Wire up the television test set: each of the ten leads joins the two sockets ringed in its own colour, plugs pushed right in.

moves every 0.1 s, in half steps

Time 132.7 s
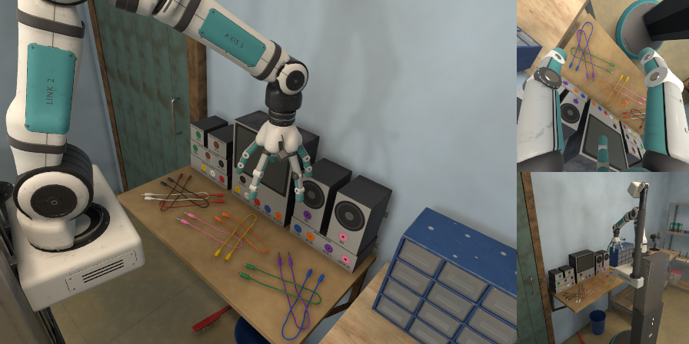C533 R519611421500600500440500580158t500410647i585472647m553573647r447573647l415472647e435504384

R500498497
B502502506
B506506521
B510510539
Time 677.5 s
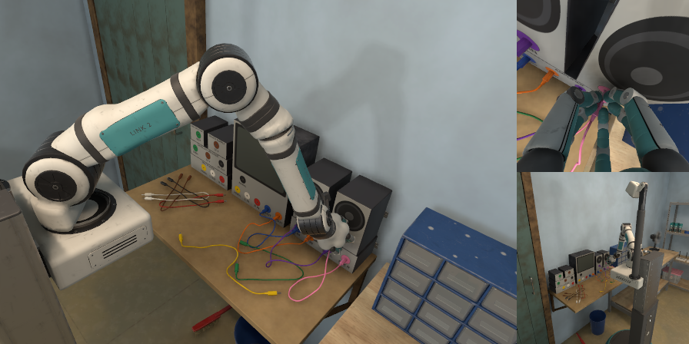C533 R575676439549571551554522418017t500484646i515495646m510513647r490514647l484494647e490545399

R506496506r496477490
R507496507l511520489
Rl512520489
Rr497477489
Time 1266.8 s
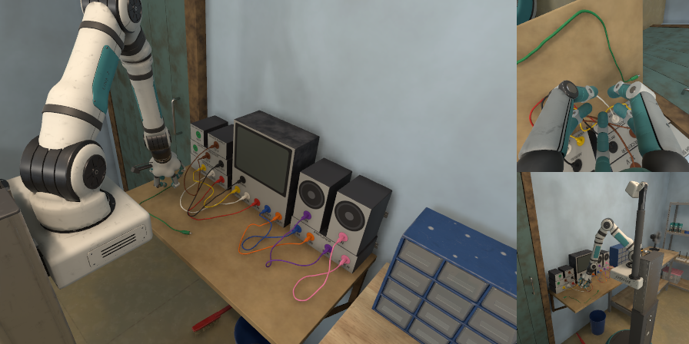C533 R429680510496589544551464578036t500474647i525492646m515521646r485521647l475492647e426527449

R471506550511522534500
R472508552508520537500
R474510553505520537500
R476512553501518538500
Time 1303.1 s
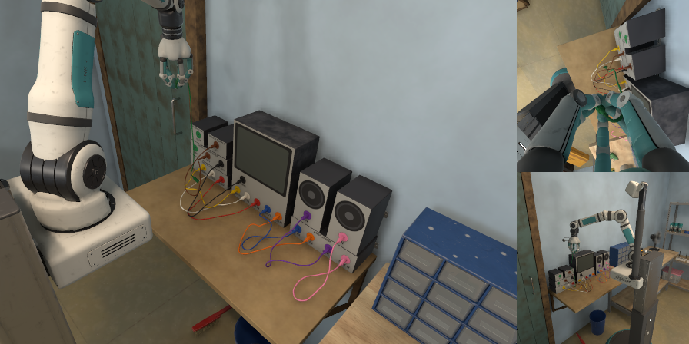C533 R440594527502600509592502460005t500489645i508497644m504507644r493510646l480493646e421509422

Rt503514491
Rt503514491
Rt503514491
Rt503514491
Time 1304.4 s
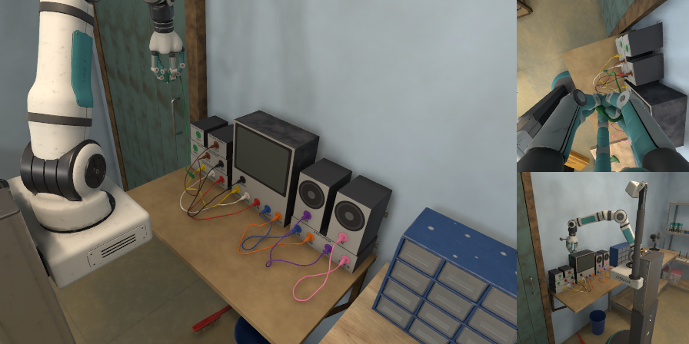C533 R432590531502599512592503461005t500489645i508497644m504507644r493510646l480493646e419510424

R463494536504500501500t503514491
R465498536t503514491
R468504536503500500500t503514491
R470514535t503514491
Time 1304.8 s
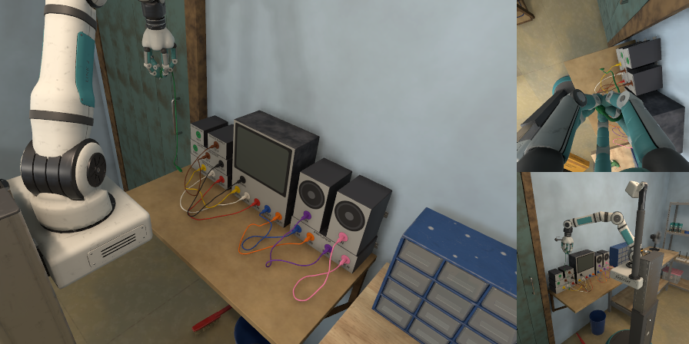C533 R424590540502599514592504461005t500489645i508497644m504507644r493510646l480493646e417513431

R473522532501500501500t503514491
R480532522499500501500t503514491
R487540512496500501500t503514491
R494536506t503514491
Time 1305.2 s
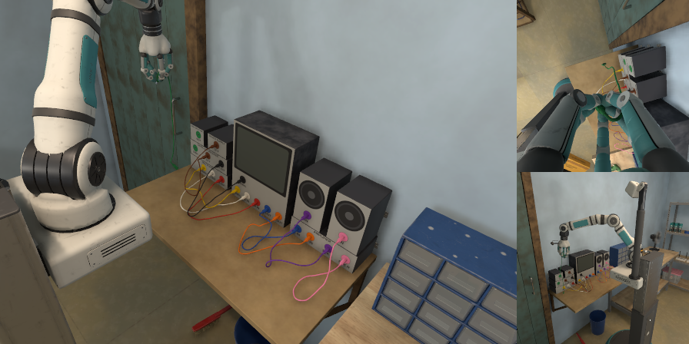C533 R419597546501599512592504460005t500489645i508497644m504507644r493510646l480493646e416518438

R499528501499500501500t503514491
R500516497t503514491
R500506497500500500500t503514491
Rt503514491
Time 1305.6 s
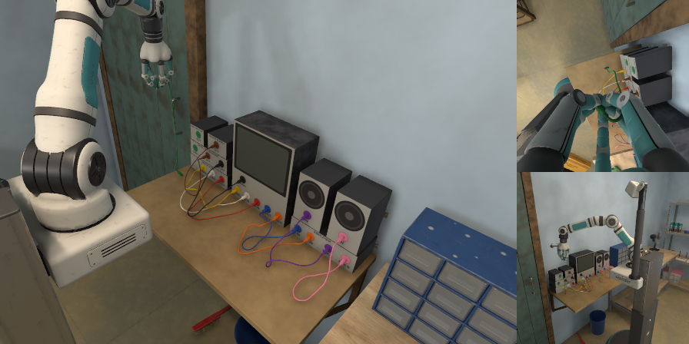C533 R418602547500599511592504460005t500489645i508497644m504507644r493510646l480493646e416519440

Rt503514491
Rt503514491
Rt503514491
Rt503514491
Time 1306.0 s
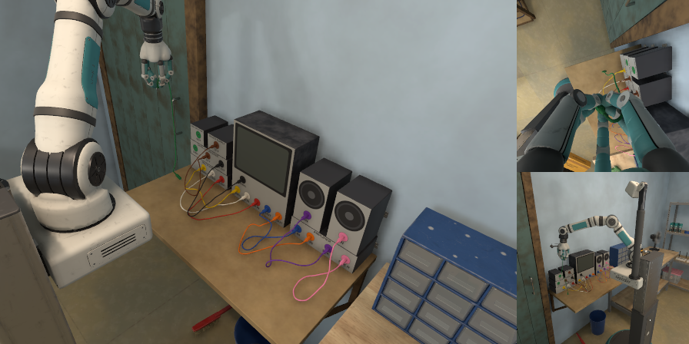C533 R418602547500599511592504460005t500489645i508497644m504507644r493510646l480493646e416519440

Rt503514491
Rt503514491
Rt503514491
Rt503514491
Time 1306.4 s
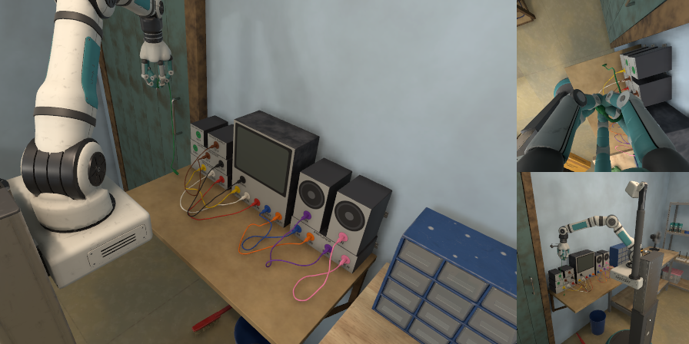C533 R418602547500599511592504460005t500489645i508497644m504507644r493510646l480493646e416519440

Rt503514491
Rt503514491
Rt503514491
Rt503514491
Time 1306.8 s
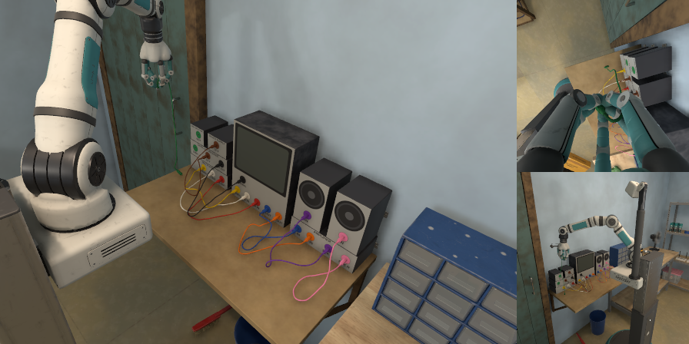C533 R418602547500599511592504460005t500489645i508497644m504507644r493510646l480493646e416519440

Rt503514491
Rt503514491
Rt503514491
Rt503514491
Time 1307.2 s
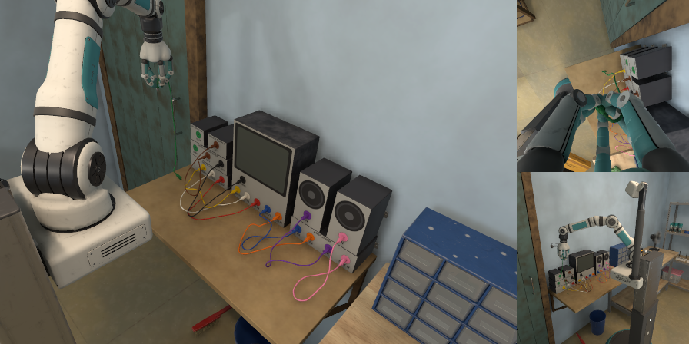C533 R418602547500599511592504460005t500489645i508497644m504507644r493510646l480493646e416519440

Rt503514491
Rt503514491
Rt503514491
Rt503514491
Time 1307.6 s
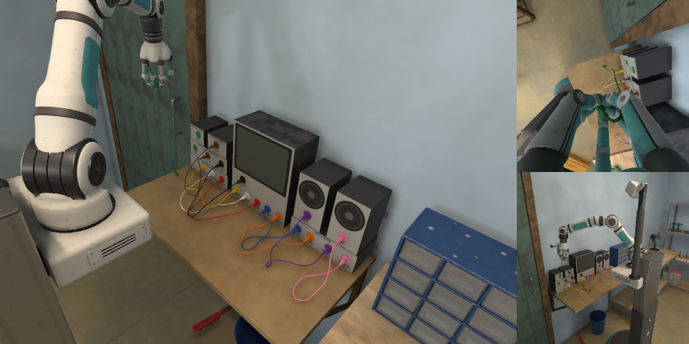C533 R418602547500599511592504460005t500489645i508497644m504507644r493510646l480493646e416519440

Rt503514491
Rt503514491
Rt503514491
R500500494t503514491
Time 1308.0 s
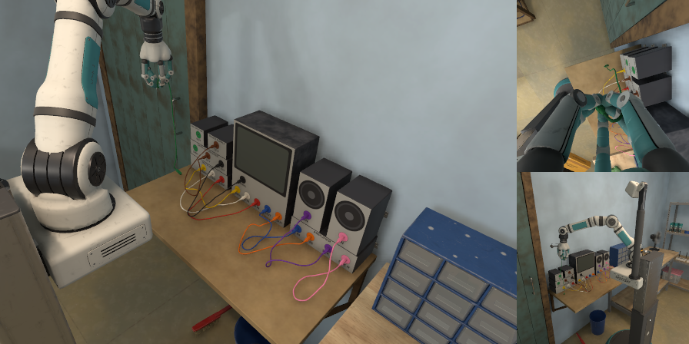C533 R418602547500599511592504460005t500489645i508497644m504507644r493510646l480493646e416519440

R497502494499500499500t503514491
R493508490497500500500t503514491
R485520481496500501500t503514491r507481487
R477530470494500500500t503514491
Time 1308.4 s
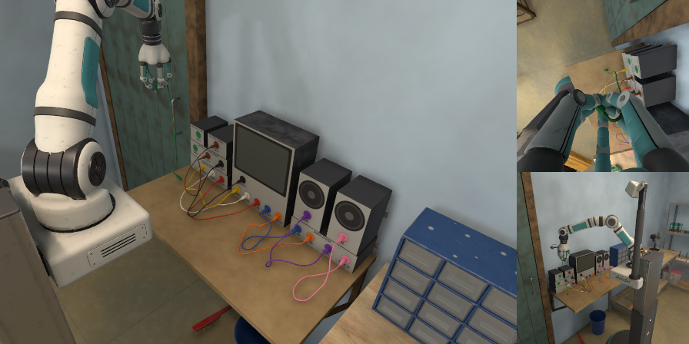C533 R417605545500600509592503460005t500489645i508497644m504507644r493510646l480493646e415519440

R467534460494500500500t503514491
R463534453494500500500t503514491
R461532448494500500500t503514491
R460528447496500501500t503514491
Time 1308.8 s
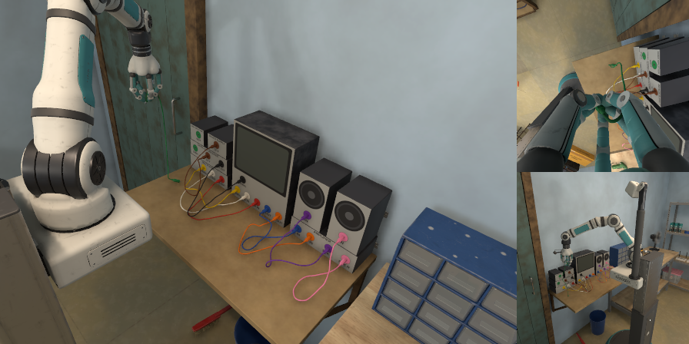C533 R409613536501600504592501460005t500489645i508497644m504507644r493510646l480493646e413517437

R460528447496500501500t503514491
R460526447t503514491
R460528447497500500500t503514491
R460530447497500500500t503514491
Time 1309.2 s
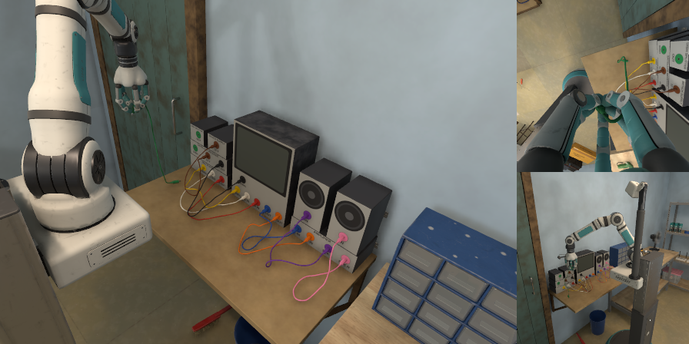C533 R400619525500600502592500460005t500489645i508497644m504507644r493510646l480493646e410514431

R461532448497498500500t503514491
R463534450497496500500t503514491
R468538450499492501500t503514491
R471540450499486501500t503514491
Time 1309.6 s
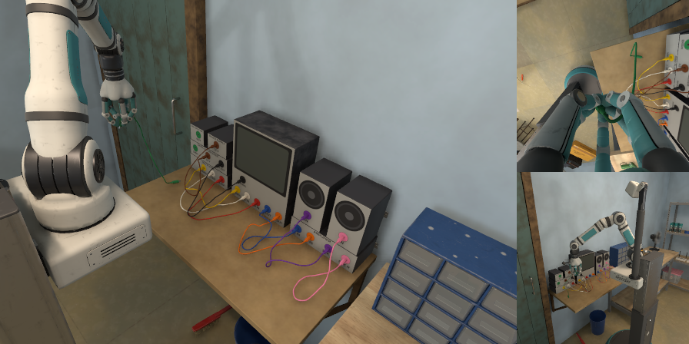C533 R392628514500600500593500463005t500489645i508497644m504507644r493510646l480493646e407512428

R476542449500480500500t503514491r507481488
R483546450500474500500t503514491
R492548452500470500500t503514491
R499550453499468501500t500513492r509480486l515508491
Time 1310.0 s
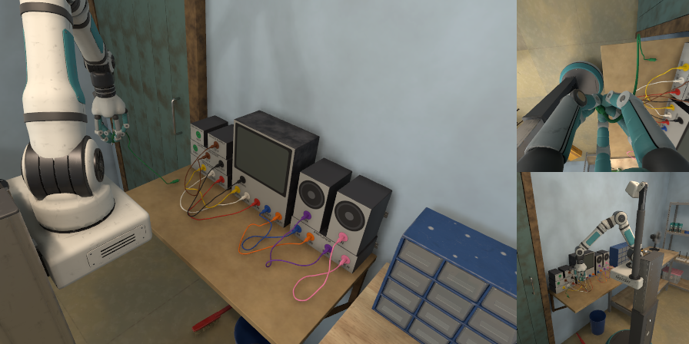C533 R388638504501600500598499482005t500489645i508497644m504507644r493510646l480493646e406511426

R508550453499470501500
R516552456500472500500l514508492
R522550459500478500500
R522546462500484500500t500514492
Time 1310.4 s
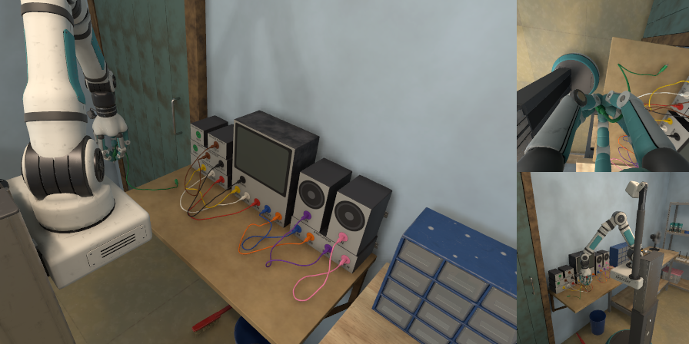C533 R391650494501600499600499503005t500489645i508497644m504507644r494510646l480494646e406512427

R519538468500490500500
R516528476500494500500
R510516485
R506506492
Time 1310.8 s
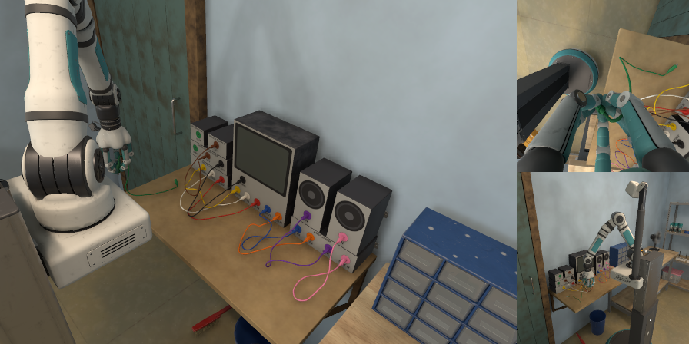C533 R394657490501600500600500508005t500489646i508497644m504507644r494510646l480494646e406513429

hold
hold
Rt500514491r508480487l513508493
hold
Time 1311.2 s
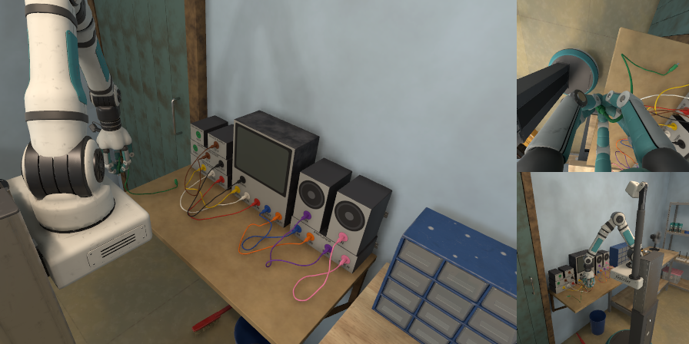C533 R394657489501600499600499508005t500489646i508497644m504507644r494510646l480494646e406513429

hold
R500500500
hold
R501498499
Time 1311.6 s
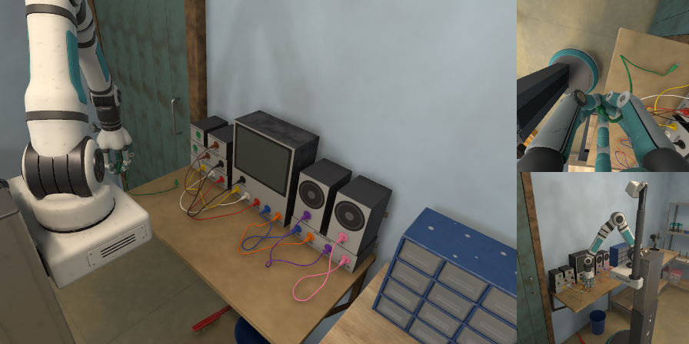C533 R394657490501600499600499508005t500489645i508497644m504507644r493510646l480494646e406513430

hold
hold
Rt501515490l512509492
hold
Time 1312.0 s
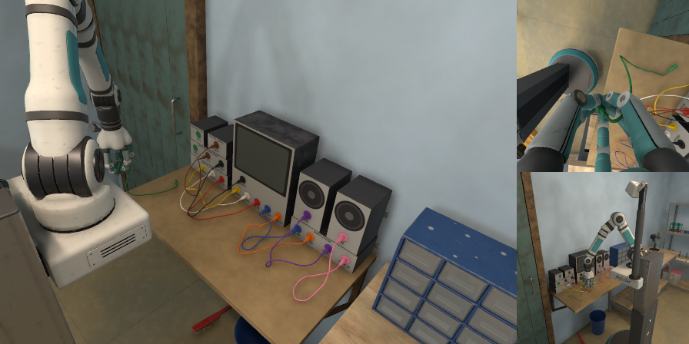C533 R394657490501600499600499508005t500489645i508497644m504507644r494510646l480494646e406513430

hold
R503502494
R507506487500498500500
R516516479501494501500
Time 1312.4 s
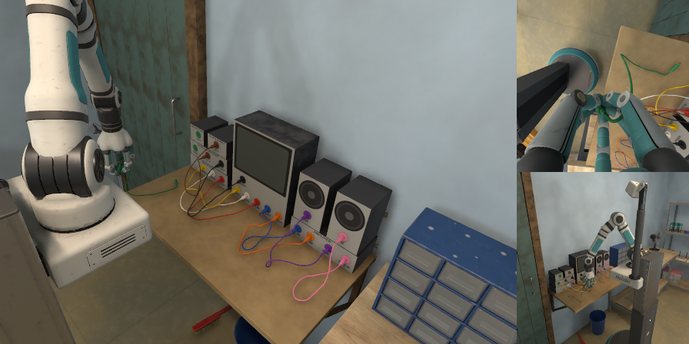C533 R395659488500600500600500509005t500490645i508497644m504507644r494511646l480494645e406513430

R523524472501486501500
R529532467500476500500
R532536467500468500500t501515490r507480488l512508494
R533536468500462500500
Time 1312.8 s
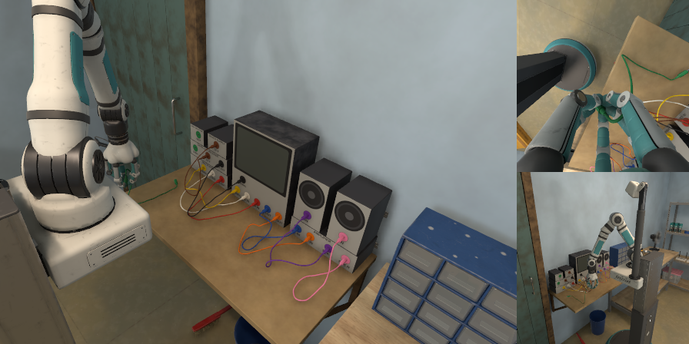C533 R402666482500600500596500529005t500490645i508497644m504507644r493511646l480494646e408514432

R532534469500458500500
R532534472500456500500t500514491i483506487m490484487r511477483l517509489
R533534477500454500500t500516490i480507485m488482485r513475480l520510487
R533534479500452500500t500519487i478508482m487480482r513474479l521511486
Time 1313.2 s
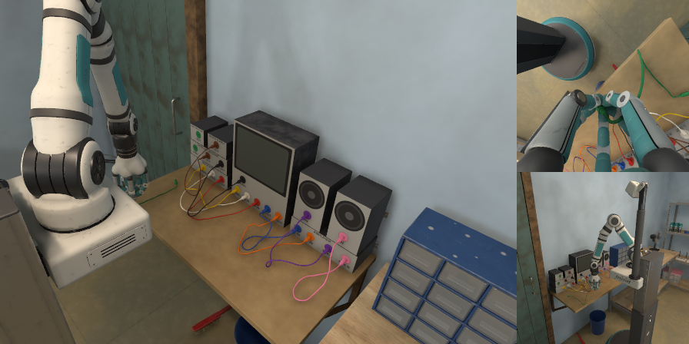C533 R409674477500600500580500560005t500490645i508497644m505507644r494510646l481495646e411517437

R531534484501452499500i477508482m486480482r512475480
R533534485501452499500t500519486
R534534484500452500500
R534534487500452500500
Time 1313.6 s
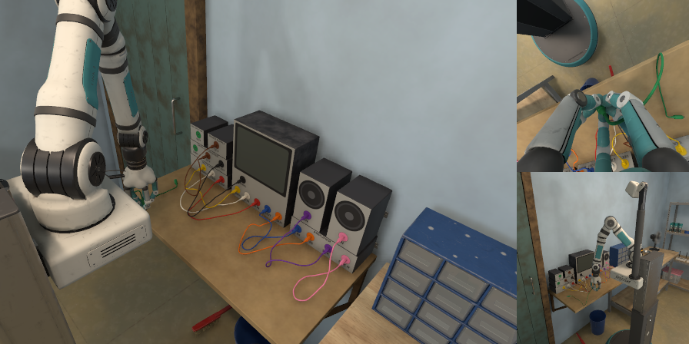C533 R416682474500600500553500585004t500490645i507497644m504507644r494510646l481495646e415521443

R537532489500454500500
R538532491500454500500
R538532491500454500500
R543532492500456500500
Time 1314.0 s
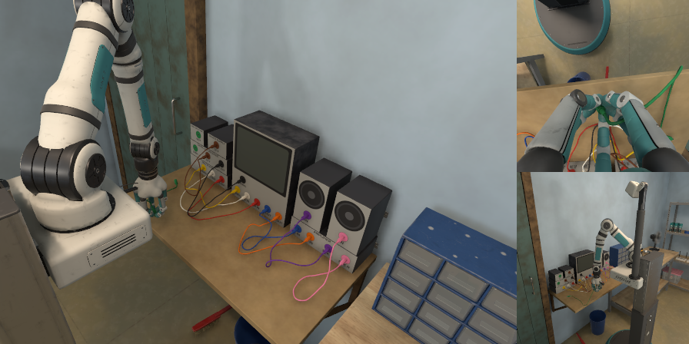C533 R425690472500600500520500598004t500490645i507497644m504507644r494510646l481495646e421527449

R545532495500460500500
R548530495500464500500
R551526495501468499500t501520486i478508482r511475481l520510487
R552524497501478499500
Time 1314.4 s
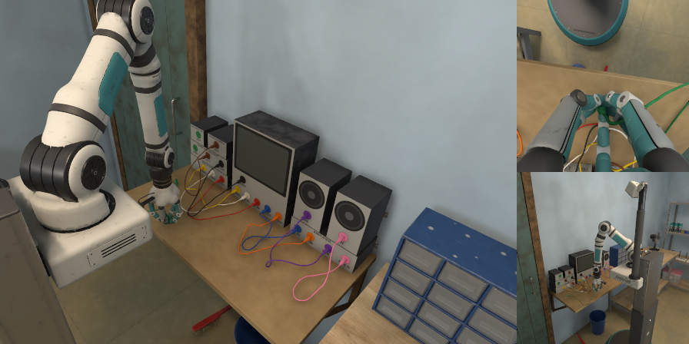C533 R436697472500600500495500600004t500490645i507497644m504507644r494510646l481495646e430533453

R551522498500490500500
R544516499500496500500t501517489i482506487m489484487r508478486l515509491
R533512499t501514490i485505489m491487489r506481488l511508493
R518506499t501515490
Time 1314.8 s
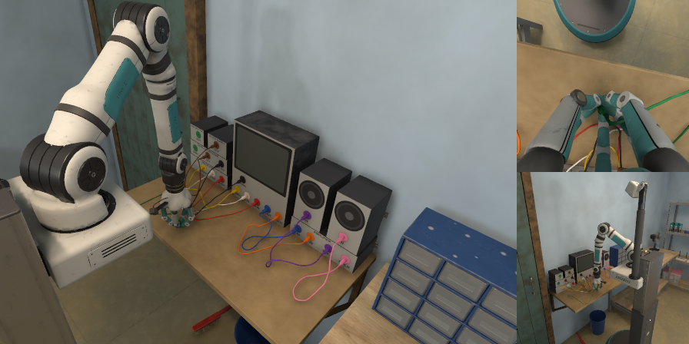C533 R444701472500600500492500600005t500490645i508497644m504507644r494511646l480495646e438538455

R509504497t500512493m491486489r508480487l515508491
R503508497r509479485
R501512496
R500512497t500513492
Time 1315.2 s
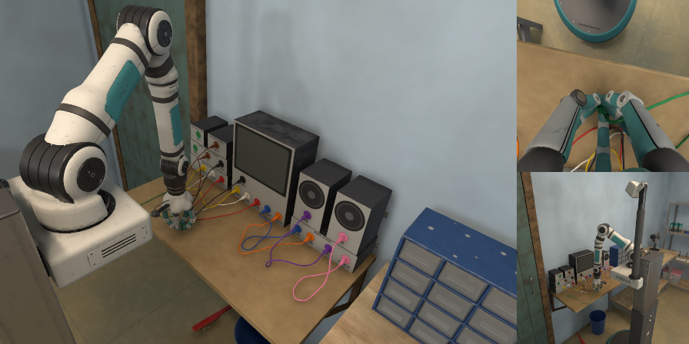C533 R445703472500600500492500600005t500489646i508496644m505507644r494510646l481494646e439540456

R501508499
hold
R500500497
Rl515509490
hold
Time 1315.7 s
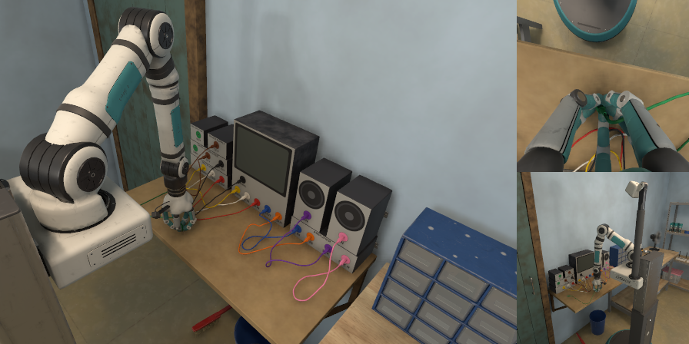C533 R445704472500600500492500600005t500489645i508497644m505507644r494510646l481494646e440541456

Rt500509495i490504493m494491493r506486491l510506494
Rt500502499i497501498m498498498r501496498l502501499
Rt500499500i501500500m500501500r499500500l499500500
hold
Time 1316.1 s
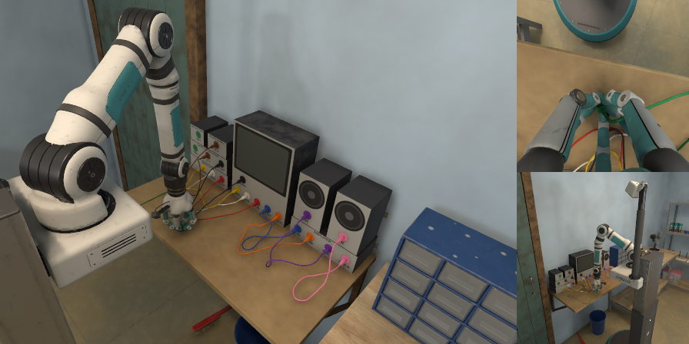C533 R445704472500600500492500600009t500487646i510496645m506509645r493512647l479494646e440541456

Rt500500499m500500499r500500499
Rt500500499i500500499m500500499r500500499l500500499
Rt500497499i502499499m502502499r498502499l497499499
Rt500492500i509497501m506507501r495506500l492497500
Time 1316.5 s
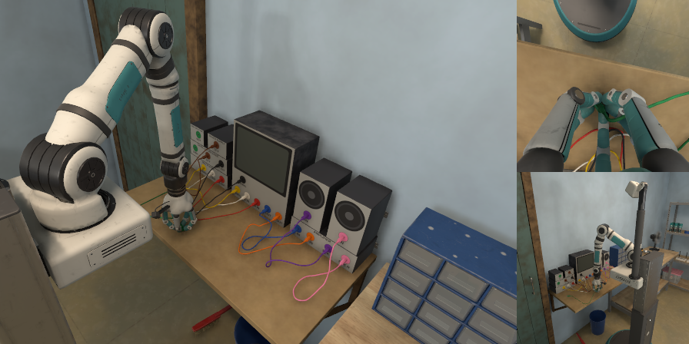C533 R445704472500600500492500600013t500485645i511495644m507510644r492513646l478493645e440541456

Rt500489501i512497502m508510502r493508501l490496501
Rt500491501i511497502m507509502r494507501l493497501
Ri507498501m504506501l497499500
Rl501500500
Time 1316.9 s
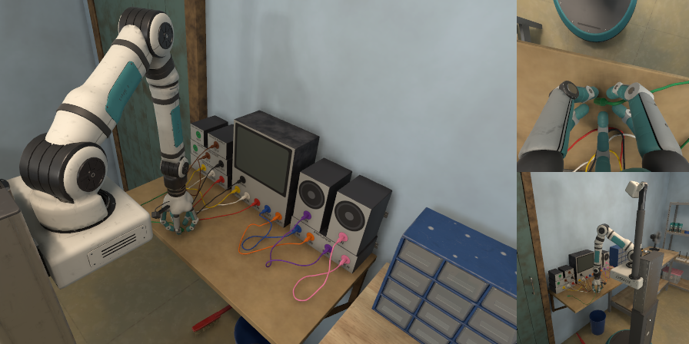C533 R445704472500600500492500600034t500475646i523492646m514519646r485521647l470490646e439541456

Rt500499500i502500500
Rl503501500
R500496497m501501500
R500494497l503501500
R500492497l503501500
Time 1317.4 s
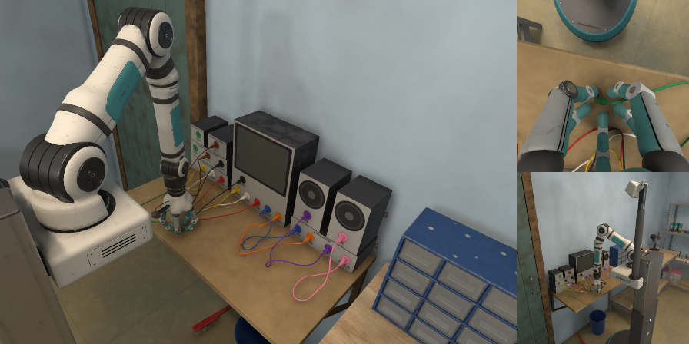C533 R445704472500600500492500600036t500474646i524492646m515521646r485521647l473491646e439540456

R500486497
R500476497
R499462499
R500450497
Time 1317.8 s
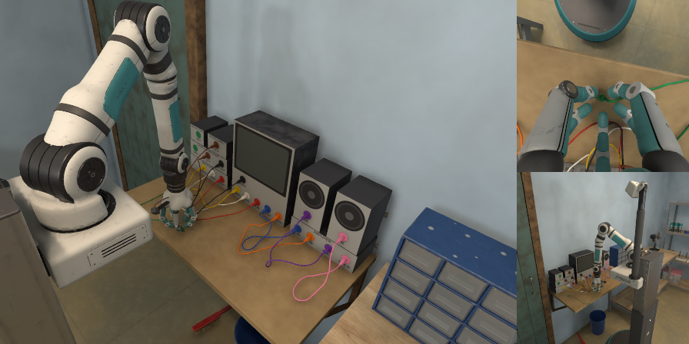C533 R445699472500600500492500600036t500474646i524492646m515521646r485521647l475492646e438536453

R500444497
R500450497
R500472497
hold
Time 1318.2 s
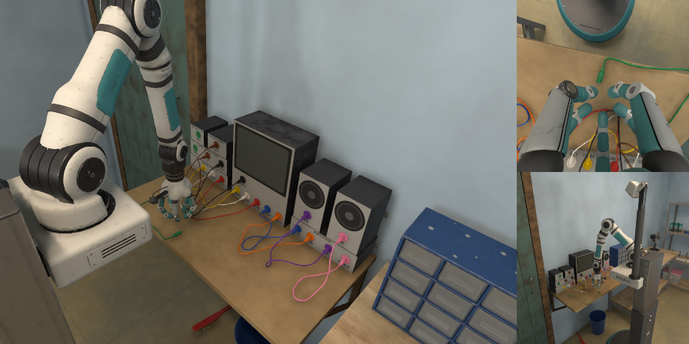C533 R445689472500600500492500600036t500474646i524492646m515521646r485521647l475492646e436528447

hold
hold
hold
R501492501501504499500
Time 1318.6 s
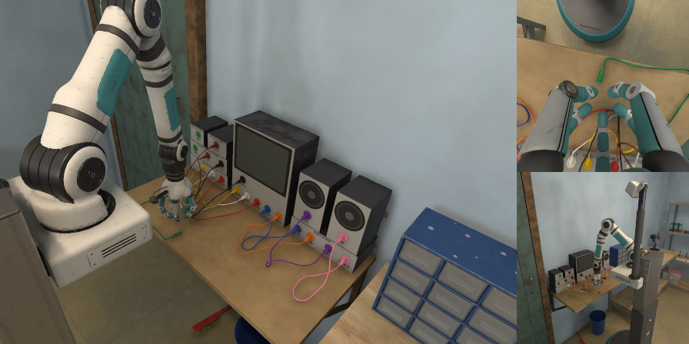C533 R445689472500600500492500600036t500474646i524492646m515521646r485521647l475492646e436528447

R505484509506508497500
R504472524514518497500
R502464540521530496500
R493468551524540496500
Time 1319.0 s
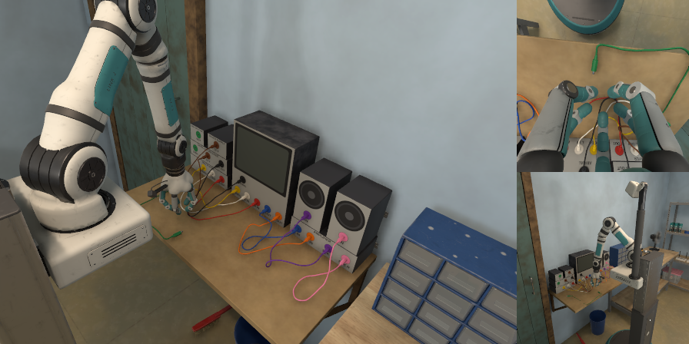C533 R446684478503600509506491599036t500474646i524492646m515521646r485521647l475492646e434524443

R482476556525546500500
R472484560527548505500
R468490562528548509500
R468494556525542512500
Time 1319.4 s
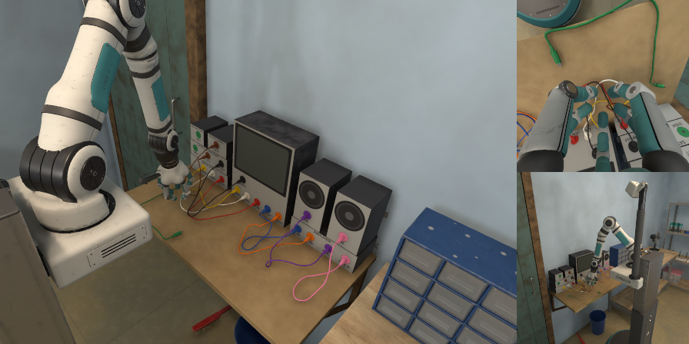C533 R441680492507596527541473587036t500474646i524492646m515521646r485521647l475492646e429524444

R468498547522536515500
R468502545521536516500
R468504550522540520500
R465506556524542525500
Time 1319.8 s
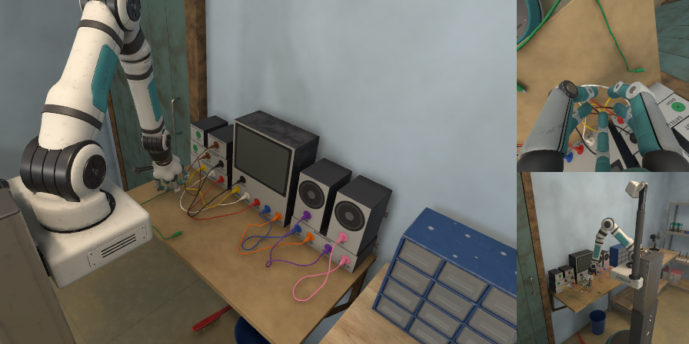C533 R433681505505591540567467566036t500474646i524492646m515521646r485521647l475492646e425526448

R465508556522542529500
R468510556522542532500
R471512556522542534500
R473516556519542537500
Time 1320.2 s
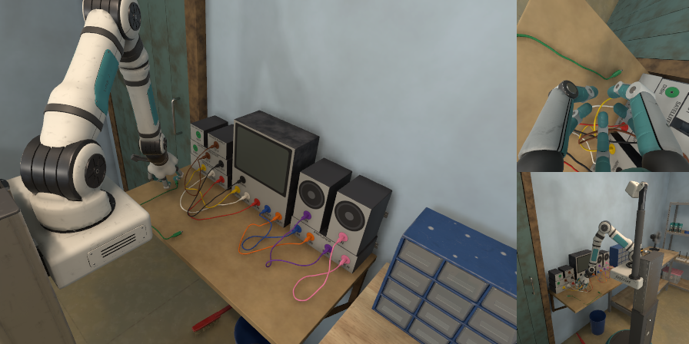C533 R426683518499584554591478535036t500474646i524492646m515521646r485521647l475492646e423533454

R478520558518540539500
R486524561519538540500
R495532564518538541500
R506538561515534538500
